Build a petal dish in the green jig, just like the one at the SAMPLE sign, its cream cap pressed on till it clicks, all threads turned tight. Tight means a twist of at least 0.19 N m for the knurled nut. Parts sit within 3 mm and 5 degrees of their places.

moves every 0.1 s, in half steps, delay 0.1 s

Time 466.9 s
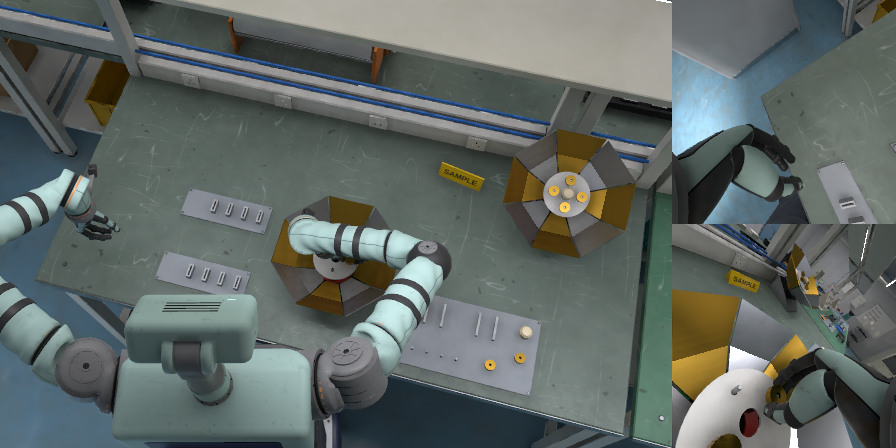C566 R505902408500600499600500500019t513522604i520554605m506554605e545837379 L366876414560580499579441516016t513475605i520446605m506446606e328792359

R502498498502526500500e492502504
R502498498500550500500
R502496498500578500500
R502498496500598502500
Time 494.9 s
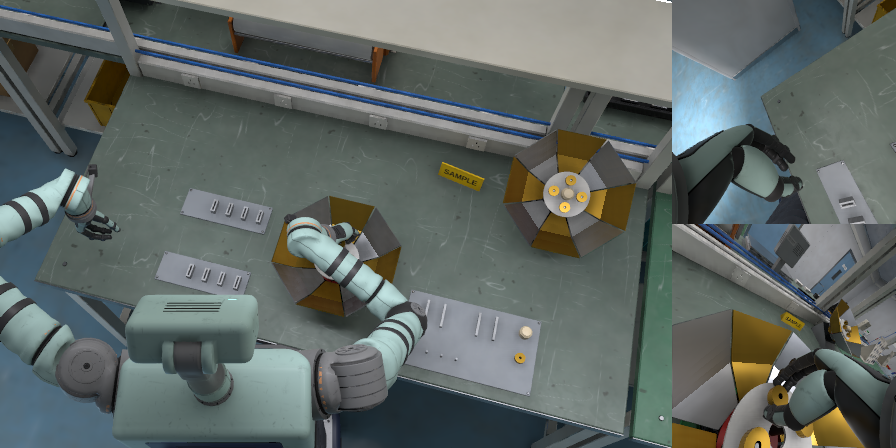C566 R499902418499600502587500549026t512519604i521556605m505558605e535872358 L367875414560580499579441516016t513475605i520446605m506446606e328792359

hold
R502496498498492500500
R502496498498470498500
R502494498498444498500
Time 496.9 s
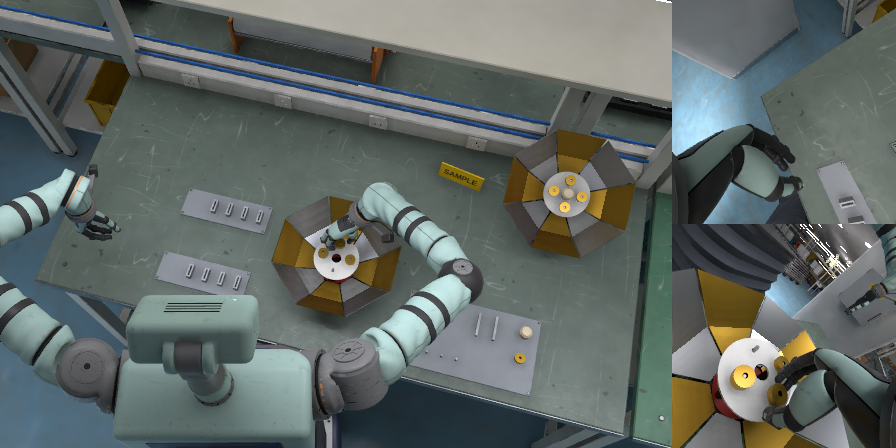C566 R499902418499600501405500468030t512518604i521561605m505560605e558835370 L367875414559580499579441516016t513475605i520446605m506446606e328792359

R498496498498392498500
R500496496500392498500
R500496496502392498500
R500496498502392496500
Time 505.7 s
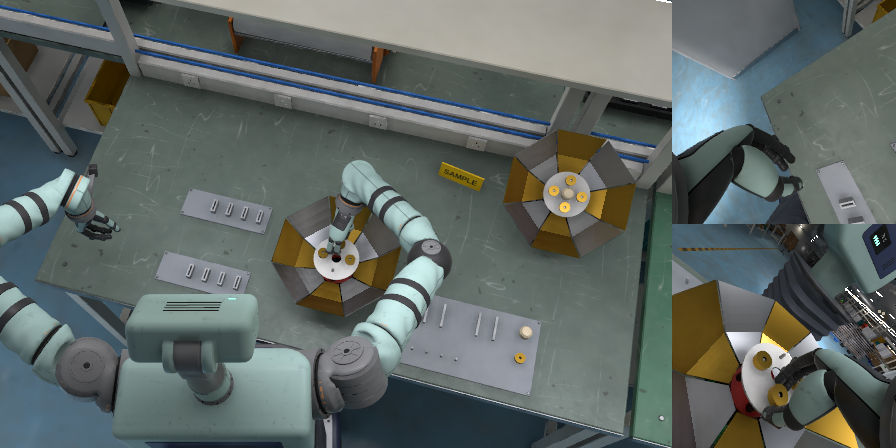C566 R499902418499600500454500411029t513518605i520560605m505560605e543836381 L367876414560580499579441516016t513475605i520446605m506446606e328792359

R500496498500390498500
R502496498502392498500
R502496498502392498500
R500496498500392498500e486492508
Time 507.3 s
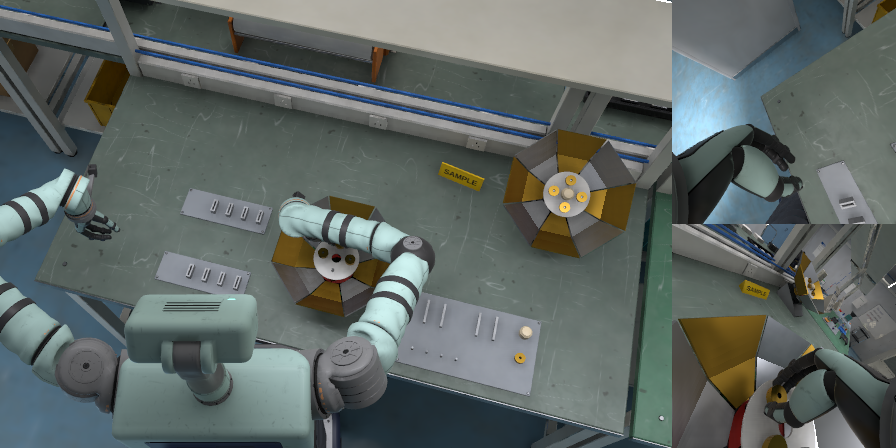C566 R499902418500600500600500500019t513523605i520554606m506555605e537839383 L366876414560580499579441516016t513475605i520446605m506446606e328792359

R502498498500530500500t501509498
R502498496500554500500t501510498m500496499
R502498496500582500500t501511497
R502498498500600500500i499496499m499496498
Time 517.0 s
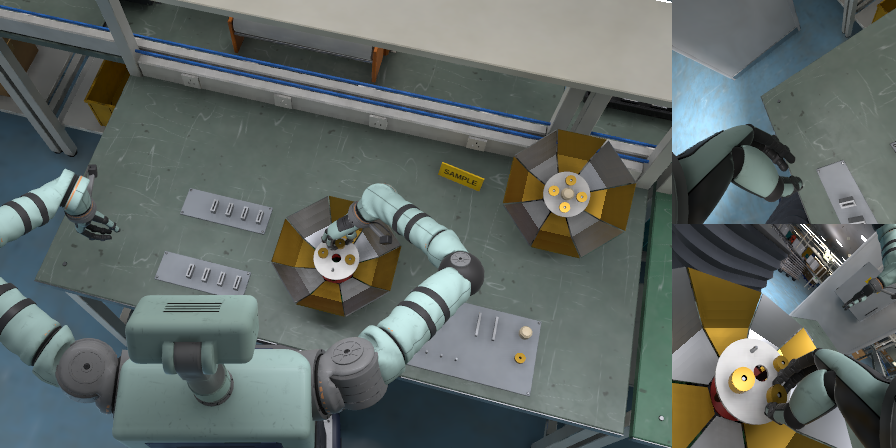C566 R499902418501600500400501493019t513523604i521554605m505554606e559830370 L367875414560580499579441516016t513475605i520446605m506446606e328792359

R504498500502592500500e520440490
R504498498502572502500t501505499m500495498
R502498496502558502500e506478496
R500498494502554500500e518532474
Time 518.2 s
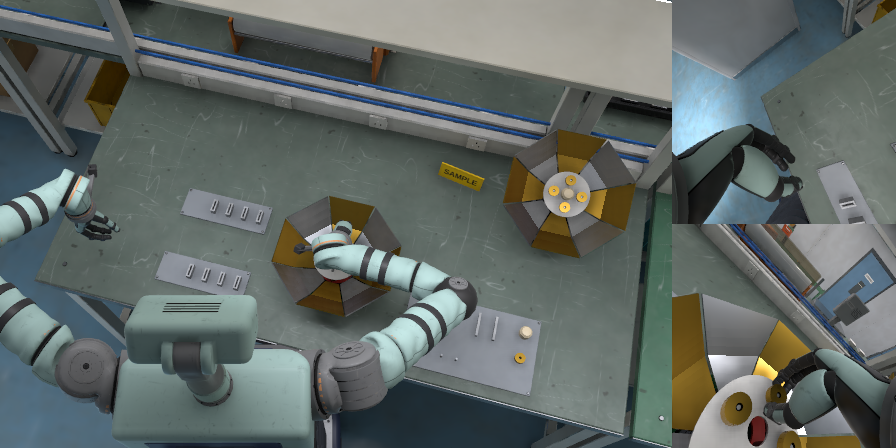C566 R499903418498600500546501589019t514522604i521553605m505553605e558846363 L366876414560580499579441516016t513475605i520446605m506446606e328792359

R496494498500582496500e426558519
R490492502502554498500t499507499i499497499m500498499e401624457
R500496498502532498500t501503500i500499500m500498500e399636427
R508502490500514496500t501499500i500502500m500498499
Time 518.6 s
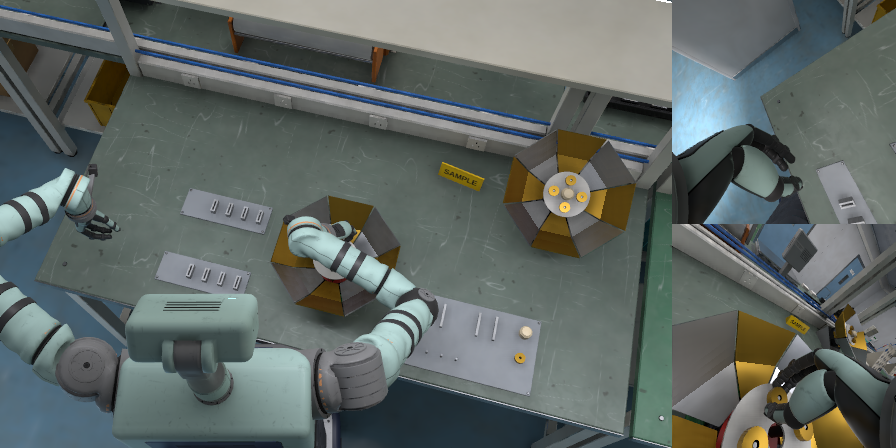C566 R499902419498600500586502552018t513522604i520552605m505555605e540865363 L367876414560580499579441516016t513475605i520446605m506446606e328792359

Rt501499500m500500499
Rt500498500i500502500m500501499
Rt500497500i500502500
Rt500496500i500504500m500502500
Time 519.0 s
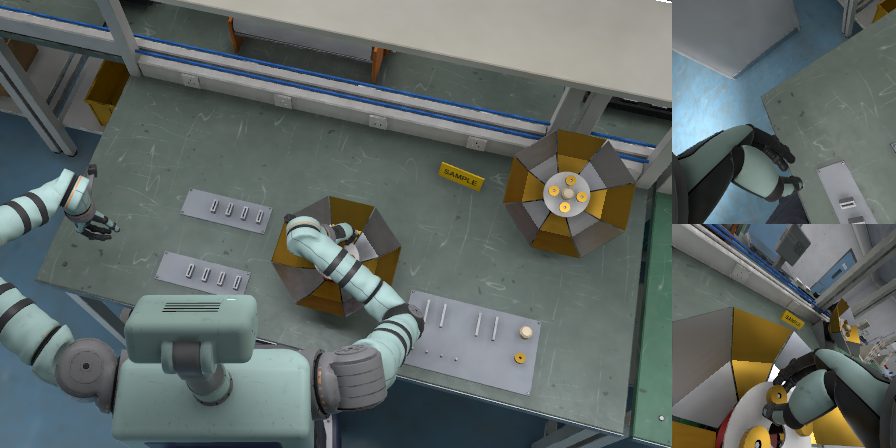C566 R499903418500600500587500549022t514520605i521555605m506555605e534873358 L366876414560580499579441516016t513475605i520446605m506446606e328792359

R502496498t500496500i500506500m500506500
Rt499498500
Rt499500500
Ri499501500
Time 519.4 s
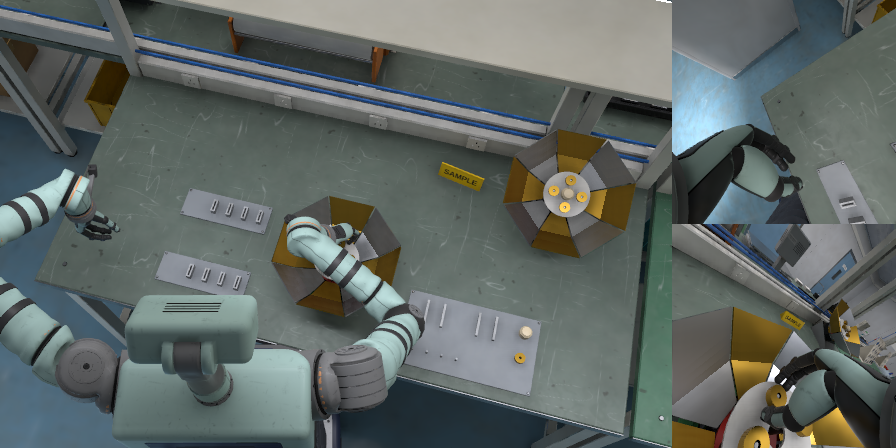C566 R499902418500600500587500549031t514517605i521560605m506560605e534873358 L366876414560580499579441516016t513475605i520446605m506446606e328792359

R500494498500486498500
R500490496502464498500
R500488496502436498500
R502490496500410500500
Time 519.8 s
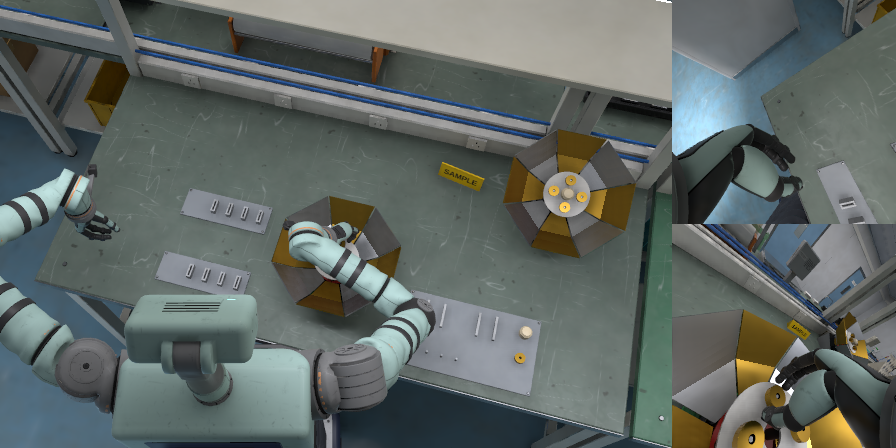C566 R499902418502600501576498565031t513517605i520561605m506561605e539869359 L366876414560580499579441516016t513475605i520446605m506446606e328792359

R504490496498396502500
R502488498500392502500t500501500
R502486498500392502500t500506500i500494500m500495500
R502488498500392502500i500490500m500490501e560412481
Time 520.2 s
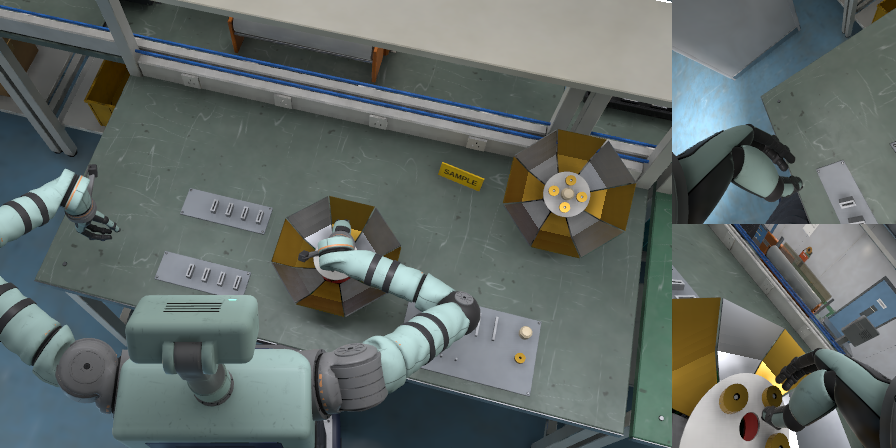C566 R499900418501600502508498600031t513518605i520561605m506561605e560851357 L367875414560580499579441516016t513475605i520446605m506446606e328792359

R500492498498392502500t500505500i500495500
R500494496498394502500t500505500i500495500m500495500
R502494498500402504500t500504500m500499499
R504494502500414504500t500504500
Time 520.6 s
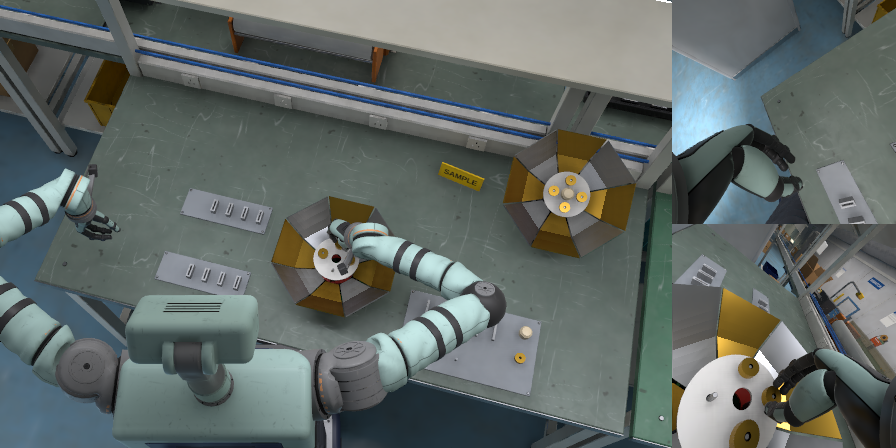C566 R499899417501600501433500574017t513524605i520553605m506555606e569833356 L367876414560580499579441516016t513475605i520446605m506446606e328792359

R504494502500420502500t500502499m500495498
R500494500500412502500t500504498i500497499m500493498
R498494498498400502500
R498496498498394502500t500504499i500497499
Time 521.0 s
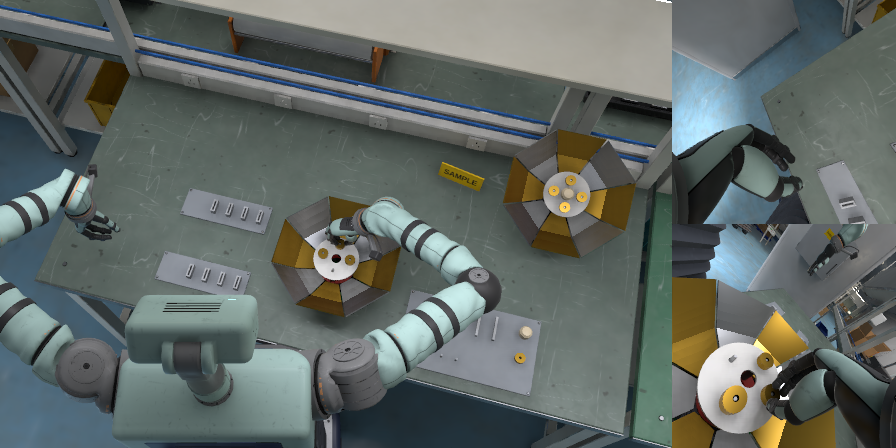C566 R500899418499600501401499517010t513528603i520551605m506550604e567829362 L367875414560580499579441516016t513475605i520446605m506446606e328792359

R496496500500392502500t500496501i500501500m500502501
R496496500500392500500t500497501i500501500m500502501
R496496498498394498500t500501500i500499500m499500500
R496496498498414498500t500504499i500497499m499498499
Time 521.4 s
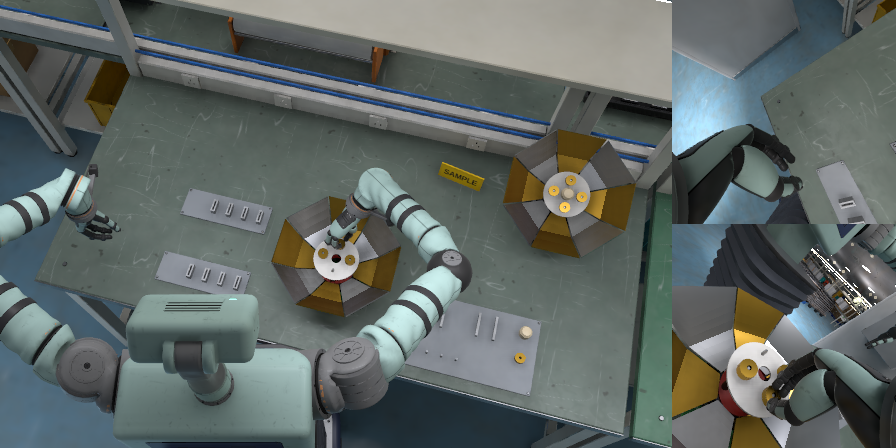C566 R500899418498600500421498439011t513527604i520551605m506550605e554835373 L367876414559580499579441516016t513475605i520446605m506446606e328792359

R498494498500438500500m500498499
R500496496500466500500t500497501i500502501m500502501
R500496496500488498500t500500501i500501500m500500501
Rt500502500i499500500m500499500
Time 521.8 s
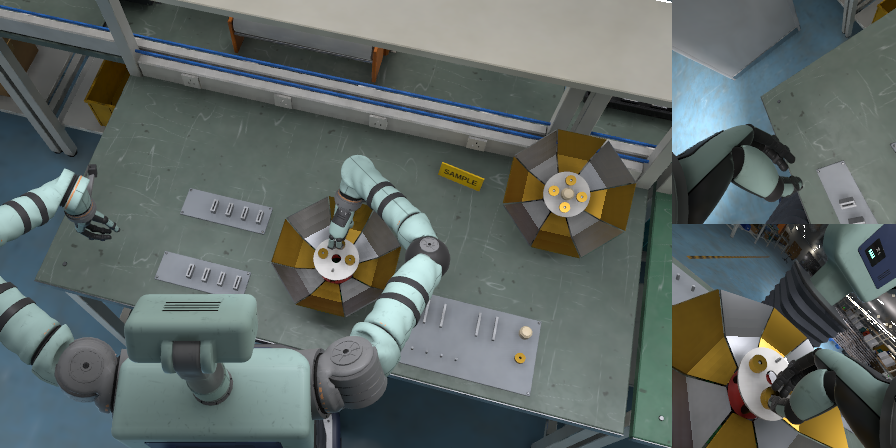C566 R499899418498600499450498414007t513529603i520549605m505549605e544835380 L366876414560580499579441516016t513475605i520446605m506446606e328792359

Rt500499501i500501501m500501501
Ri500502501
R500500498
R500504498m500501500
R500506498
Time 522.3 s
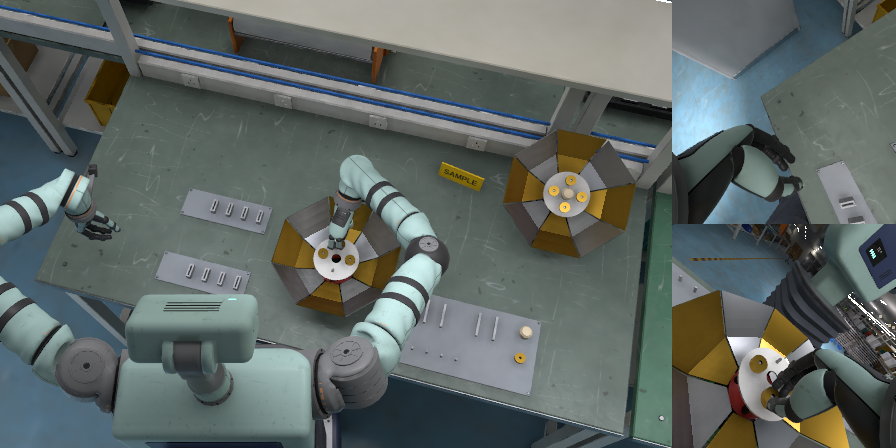C566 R499899418499600499450498413010t513528605i520551605m505550606e543835381 L367876414560580499579441516016t513475605i520446605m506446606e328792359

R500508496
R500512498500502500500
R502514500500506500500
R502518500500516500500m501502501
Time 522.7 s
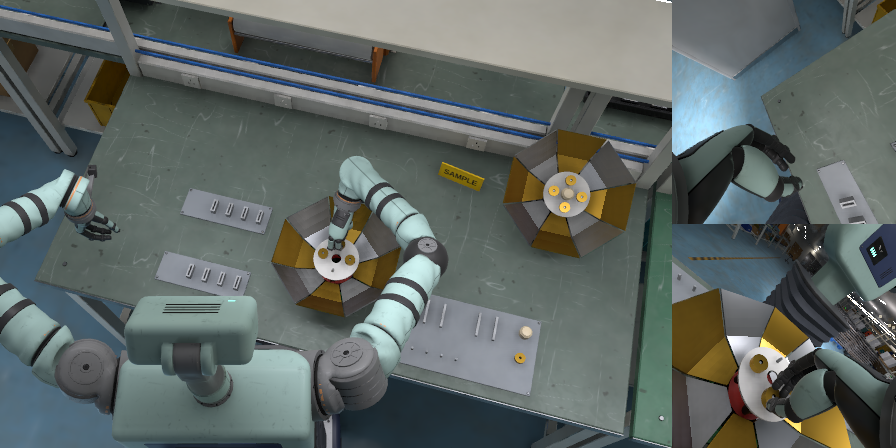C566 R499900418499600499450498414009t513528605i520550605m505549605e543835381 L366875414560580499579441516016t513475605i520446605m506446606e328792359

R502522500500524500500m501503501
R502524500500532500500i501503501e516508488
R502524502500542500500
R504524502500546500500i500503502m500504502
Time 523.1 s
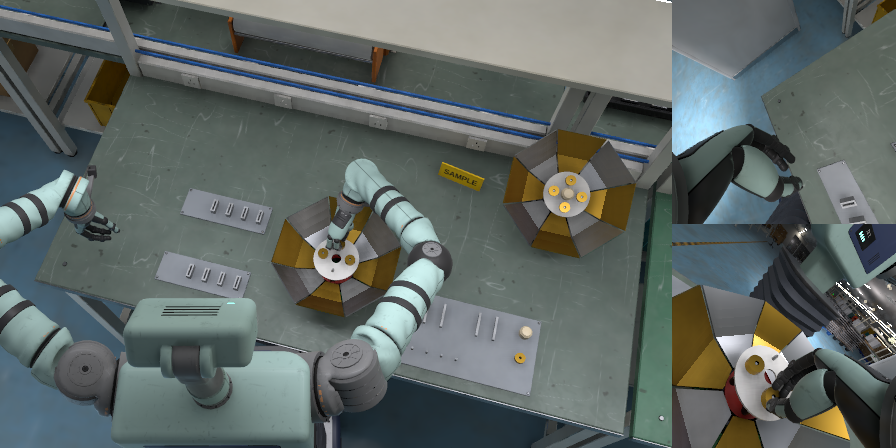C566 R499900418498600498435498424009t513527605i520549604m506549604e546835379 L366875414560580499579441515016t513475605i520446605m506446606e328792360

R504524502500548500500m500504502
R504524502500548498500t500500499m500504502
R504524502500546498500i500504502m500505502
R504524502500548500500i500505502
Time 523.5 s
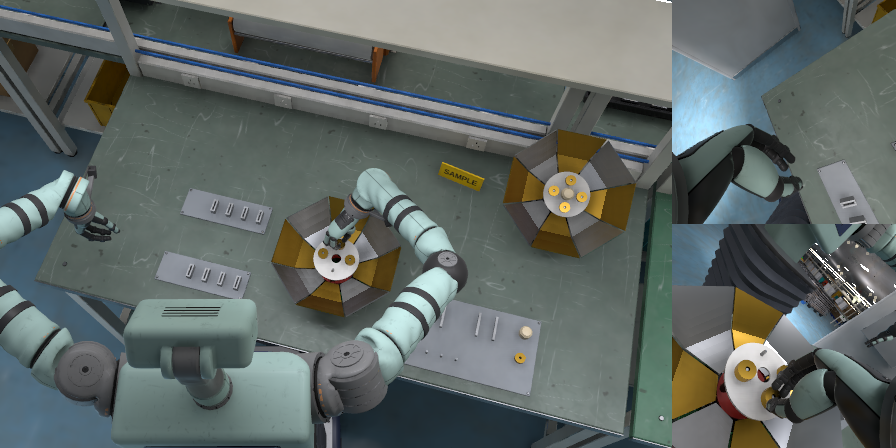C566 R499900418498600499413498451009t513527605i520549604m506550604e553835374 L366875413560580499579441515016t513475605i520446605m506446606e328792360

R504524504500548500500
R506524504500548498500t500499500
R506524502502548498500t500504499i499501500m500500501
R506524502502546498500t501509498i499498500m500496499e524494476
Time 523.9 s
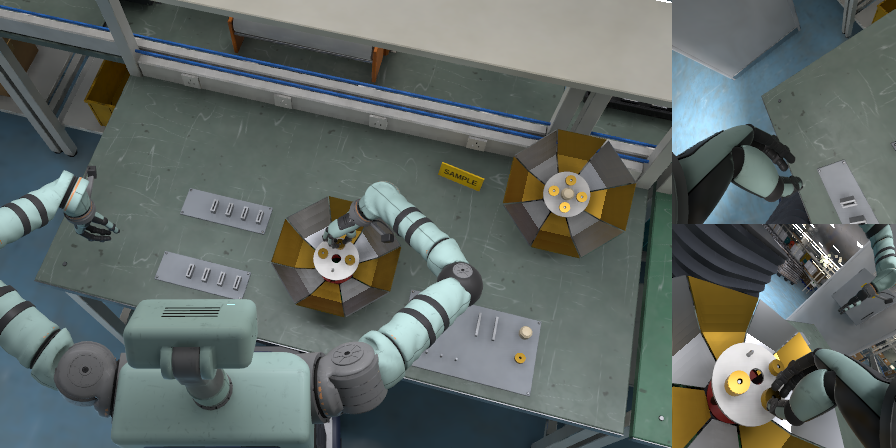C566 R499900418498600499401498486009t513528604i520548604m505550604e560835367 L366875413560580499579441515016t513475605i520446605m506446606e328792360

R506522504500546498500t502514496i499495499m500494498e520490482
R506522504498548498500t503516495i499495499m499493498e518492482
R508522504500548500500t503513496i499497500m499496499e514490486
R508522502500548498500t503509497i499500500m500501500e512486490
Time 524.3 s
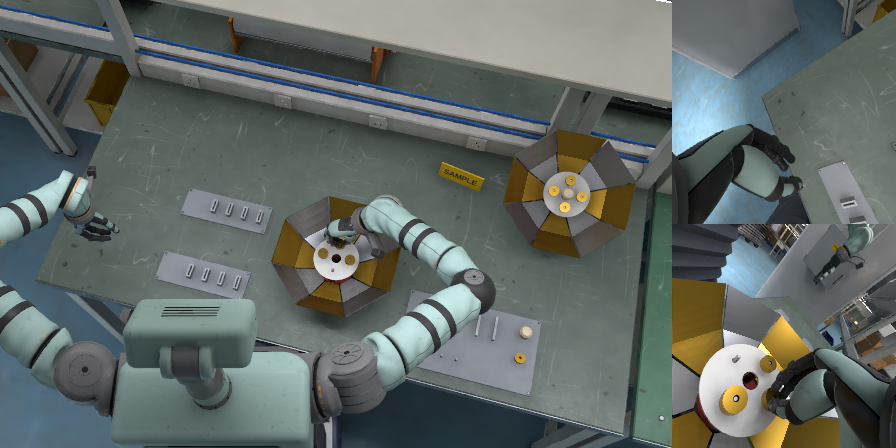C566 R499900418498600500402498522004t511529604i520546603m505545603e565831363 L366875413560580499579441515016t513475605i520446605m506446606e328793360

R506522500498548498500t503505499i500502501m500504502
R506522500498548500500t504502500i500503502
R504522500500548500500t505500500i500504502m500504501
R504522500500546500500t505499501m500504502
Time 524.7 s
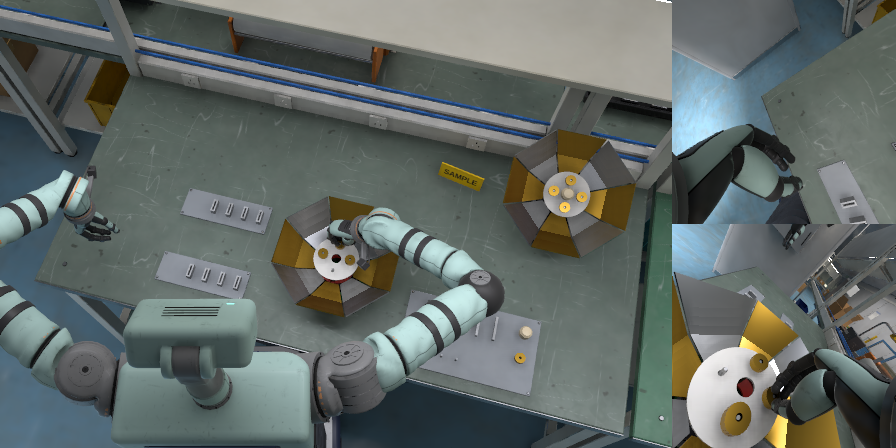C566 R499900418498600501417498555002t508531603i519544603m505546603e568827360 L366875413560580499579441515016t513475605i520446605m506446606e328793360

R506520498498546500500t506498501i501507503
R504520498498548500500t506498501i501507503
R504520498498550500500
R504520496498550500500
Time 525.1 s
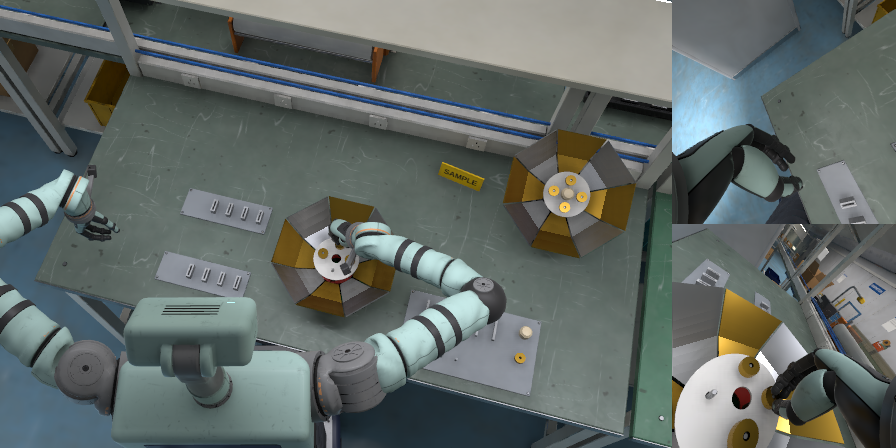C566 R499900418499600502441498581002t507530603i519542602m505548603e569832357 L366875414560580499579441516016t513475605i520446605m506446606e328793360

R506520498500548500500t506500501m500501502
R506520498500548500500t506502500i501506502m500500501
R506520496498550500500t506504500i501505502m500499501
R504520496498550500500t506503500
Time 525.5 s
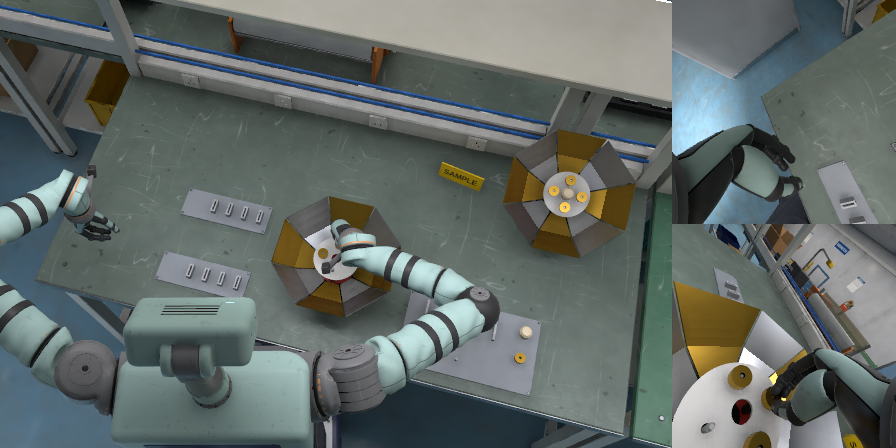C566 R499900418500600503474497596004t507530603i519543603m505549603e567840356 L366875414560580499579441516016t513475605i520446605m506446606e328793359

R504520496498548502500t506504500
R504520496498542502500
R504520496498532500500t507503500
R504520496498520500500t508501500i501505502m499499501
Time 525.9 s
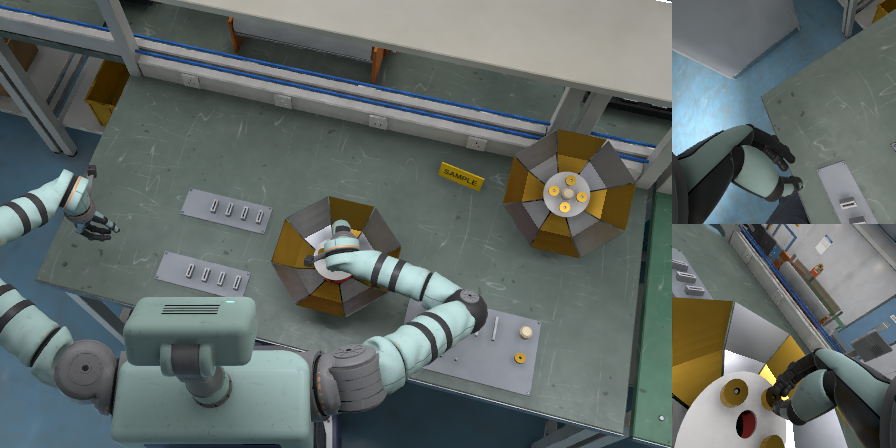C566 R499900418501600503508497600004t505530603i519543603m506550603e562847357 L366876414560580499579441516016t513475605i520446605m506446606e328793360

Rt508500500i501506502
Rt508499501
Rt508500501
Rt508504500i501505502m499497501
R506516494t508509498i500502501m499495500
R506512494
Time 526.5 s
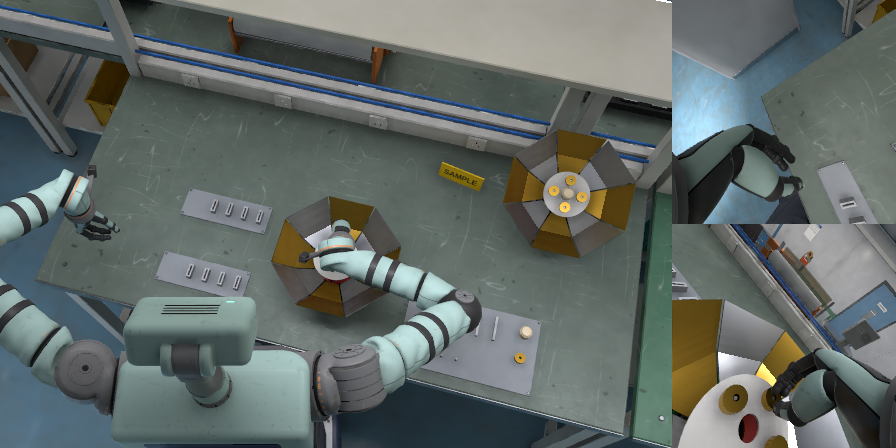C566 R499900418501600503516497599004t505530603i519543602m506551603e561849358 L366875414560580499579441516016t513475605i520446605m506446606e328792360

R506504494t508508498i500502501m499495500
R506492494t508507498m499496500
R504476496t508504499i501504501m499498500
R500462498t504494501i501510502m500508501
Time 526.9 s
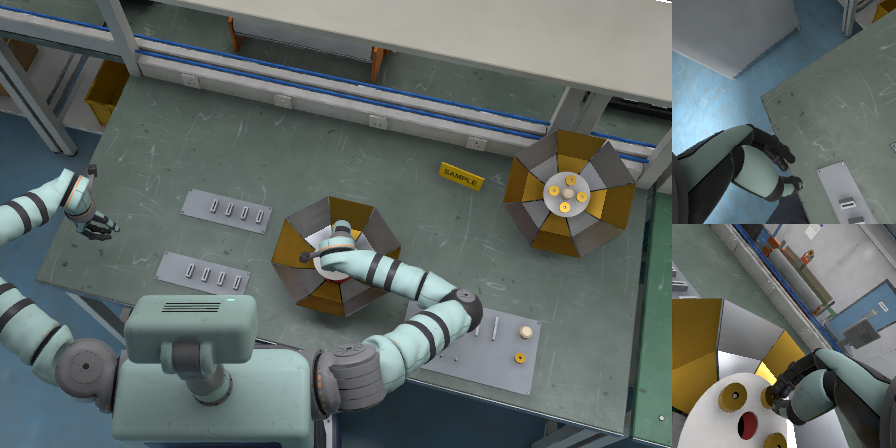C566 R499900417501600502516498599002t508532603i519545603m505548603e561849358 L366876414560580499579441516016t513475605i520446605m506446606e328793359

R500470498t501483503i501515502m501513502
Rt500483503i501514502m500512502
Rm500508501
R500498498i500504500
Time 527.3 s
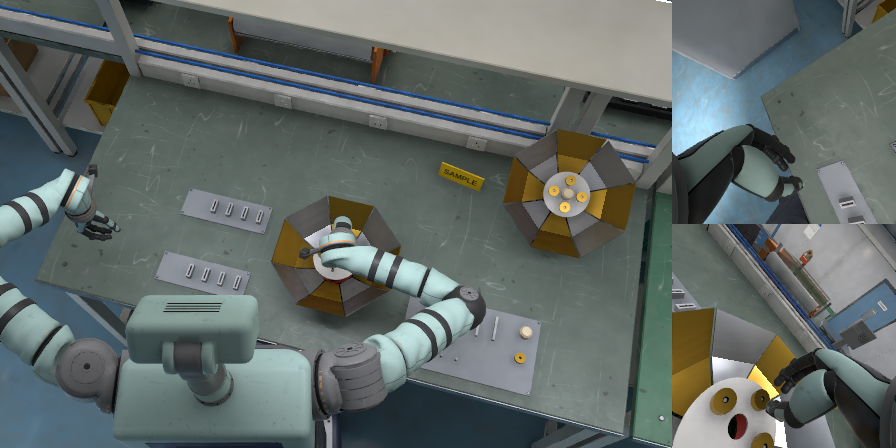C566 R499894418501600502517498599023t513522604i520558605m505558605e562847359 L367875414560580499579441516016t513475605i520446605m506446606e328792359

Rt500498500
Re496516492
Re484552474
Re469580460
